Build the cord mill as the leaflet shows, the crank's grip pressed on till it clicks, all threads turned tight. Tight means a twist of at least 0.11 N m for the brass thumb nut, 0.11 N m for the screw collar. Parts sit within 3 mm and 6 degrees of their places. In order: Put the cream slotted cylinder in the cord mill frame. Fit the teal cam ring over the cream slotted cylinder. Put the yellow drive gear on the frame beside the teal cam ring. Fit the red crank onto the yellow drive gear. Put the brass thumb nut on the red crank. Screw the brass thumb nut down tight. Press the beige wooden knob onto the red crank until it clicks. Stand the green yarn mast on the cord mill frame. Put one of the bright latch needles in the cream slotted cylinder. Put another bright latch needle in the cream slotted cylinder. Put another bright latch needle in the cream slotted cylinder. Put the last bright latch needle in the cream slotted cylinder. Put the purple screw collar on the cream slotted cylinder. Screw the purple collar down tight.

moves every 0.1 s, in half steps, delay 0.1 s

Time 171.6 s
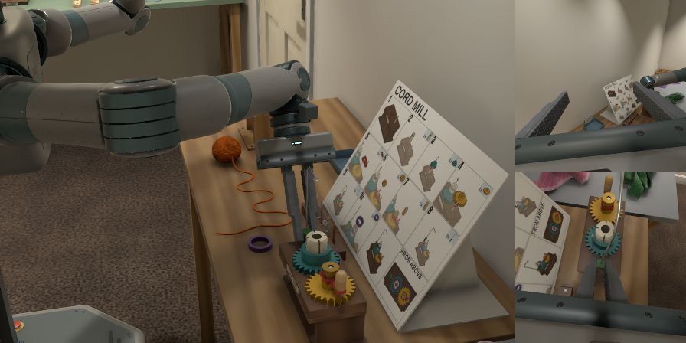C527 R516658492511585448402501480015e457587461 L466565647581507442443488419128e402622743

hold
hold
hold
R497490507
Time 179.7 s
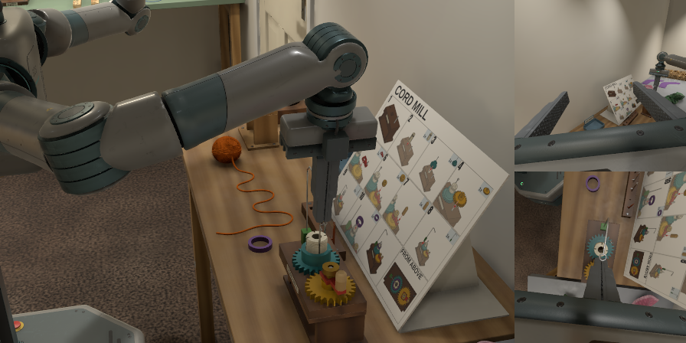C527 R520636473497599513598500521000e442591446 L466565647581507442443488419128e402622743

hold
hold
hold
R496498503
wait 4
R498518500
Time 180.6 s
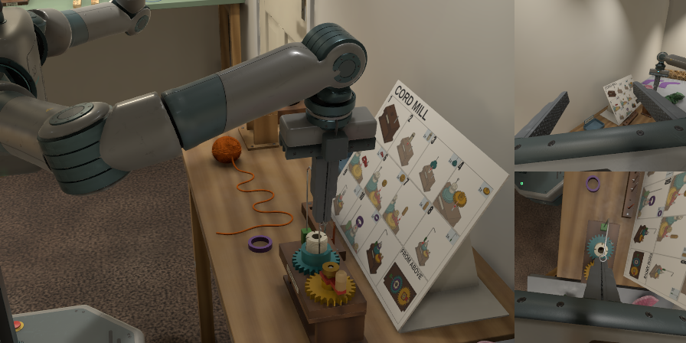C527 R520636474497599513598500521000e442591446 L466565647581507442443488419128e402622743

R498540500
R498560500
R498562498
R496546499
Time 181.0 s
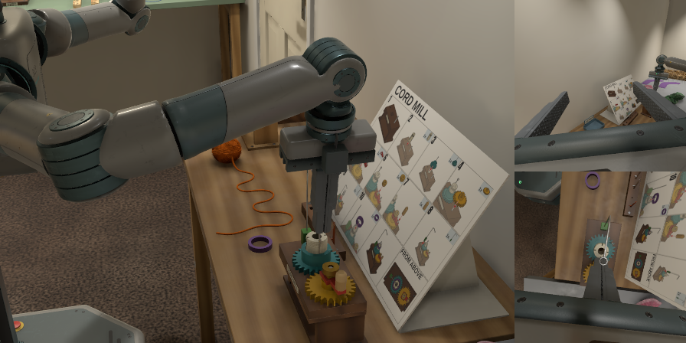C527 R520642474497599513598500521000e441593445 L466565647581507442443488419128e402622743

R496524501
hold
hold
R498496502498500500500
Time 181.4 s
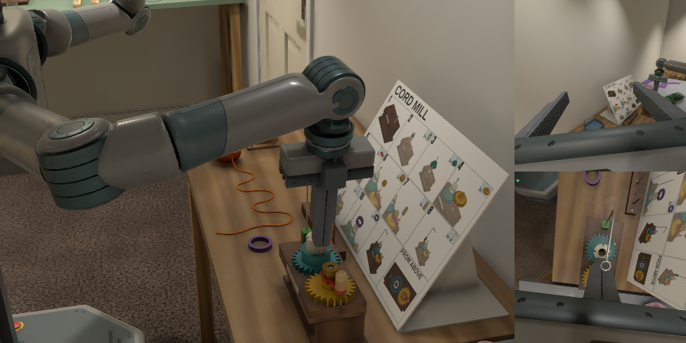C527 R520647473497599513598500521000e440596444 L466565647581507442443488419128e402622743

hold
hold
R498498500500500500514
hold
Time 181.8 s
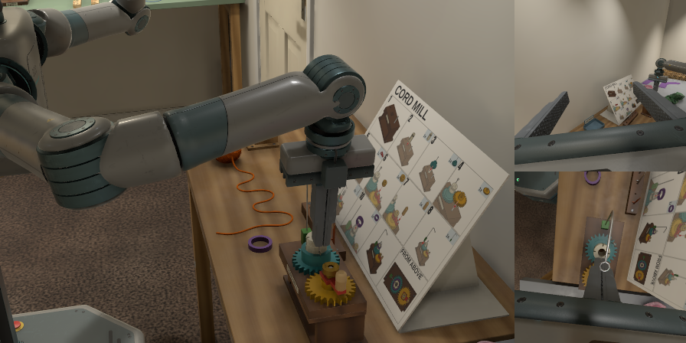C527 R520647474497599512598500521000e441595444 L466565647581507442443488419128e402622743

hold
hold
R498488500
R498470498
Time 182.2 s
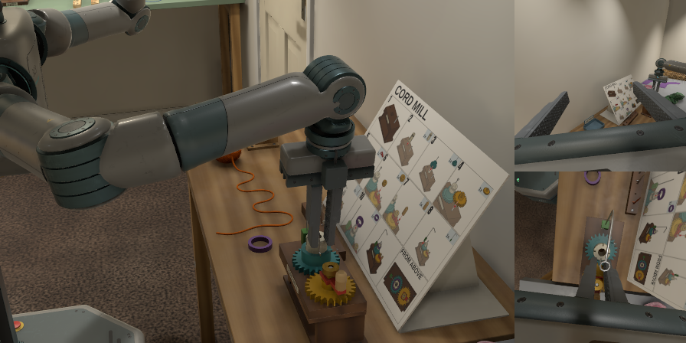C527 R520647473497599513598500521014e441595444 L466565647581507442443488419128e402622743

R505456485500498500500
R521456459498492498500
R542470462496476499500
R566492492491454496500e566476559
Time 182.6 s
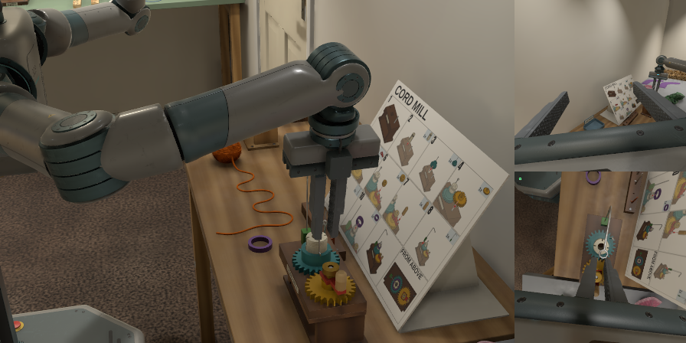C527 R522641470497599512597500523014e442594445 L466565647581507442443488419128e402622743

R571512542489434494500e576482569
R561524586486422492500e565488565
R540530615486418490500e550496552
R522530628488416488500
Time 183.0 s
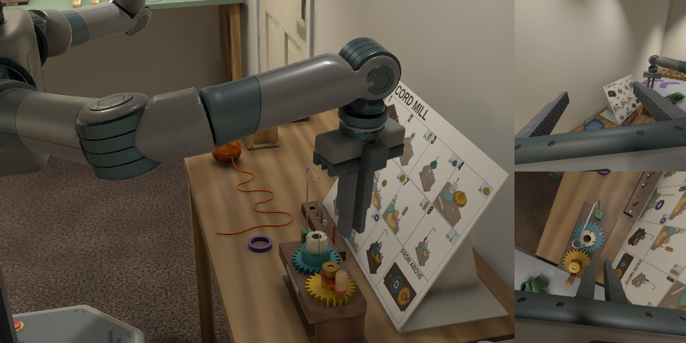C527 R532643476496600506584500555014e451591454 L466565647581507442443488419128e402622743

R513532634490416488500
R507532635492416487500
R504532638493416487500
R498532639495416487500
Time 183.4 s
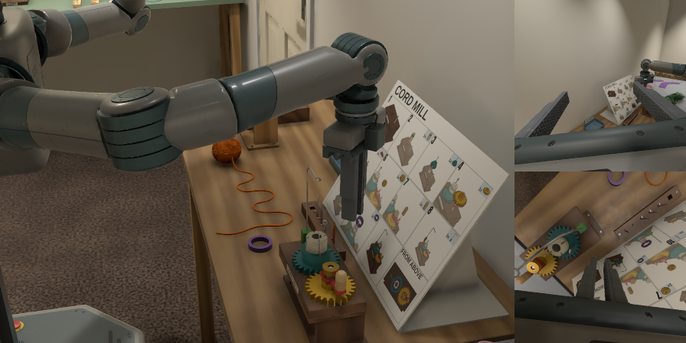C527 R535649497502600499550500586014e457591460 L466565647581507442443488419128e402622743

R485530635497416486500
R469526626499418484500e513506514
R453528609499424486500
R445532588500436488500
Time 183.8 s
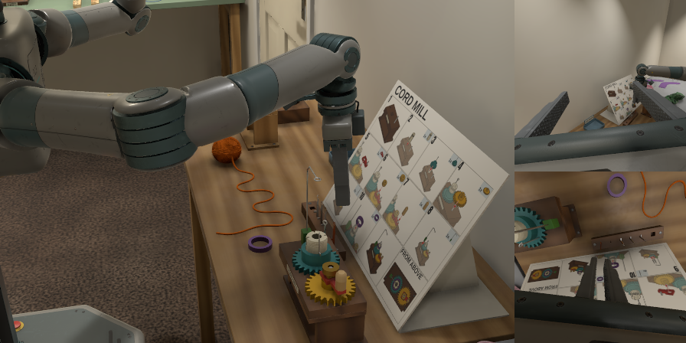C527 R533654518510599499507500600014e461593464 L466565647581507442443488419128e402622743

R451538562500452492500
R466542537501470496500
R481534518
R491522506
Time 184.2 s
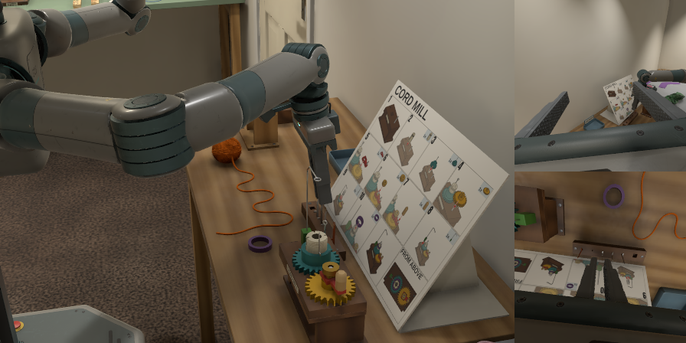C527 R526660528515599502480501598014e460595462 L466565647581507442443488419128e402622743

hold
hold
hold
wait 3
R500498498
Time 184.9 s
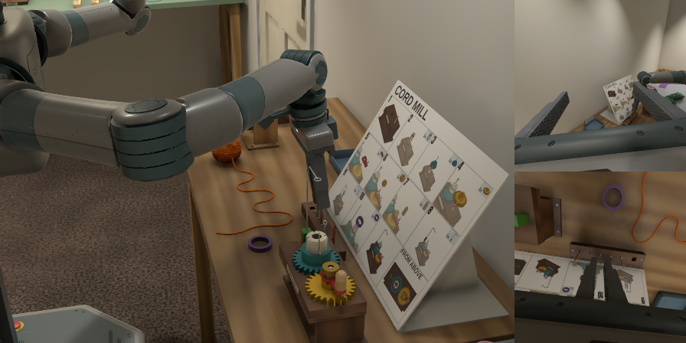C527 R526662528515599503479500598014e460596462 L466565647581507442443488419128e402622743

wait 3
R498512500
R498526502500500502500
R498534502
R498532502
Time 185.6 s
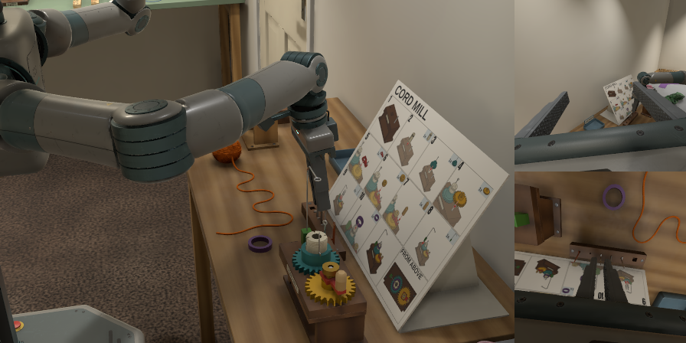C527 R526664528515599503479500598014e460597462 L466565647581507442443488419128e402622743

R498522500
hold
hold
hold
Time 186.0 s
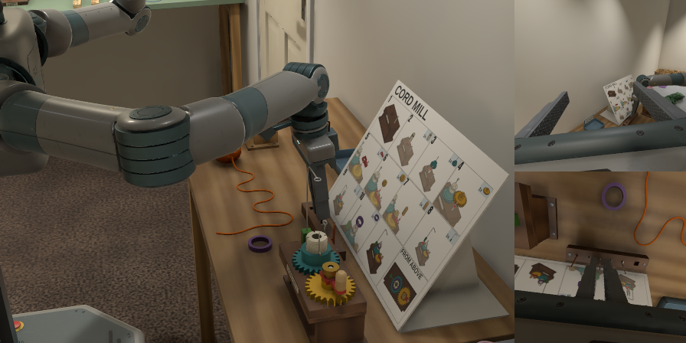C527 R526668528514599503479500598014e460599462 L466565647581507442443488419128e402622743

hold
R500498500500500500486
hold
hold
hold
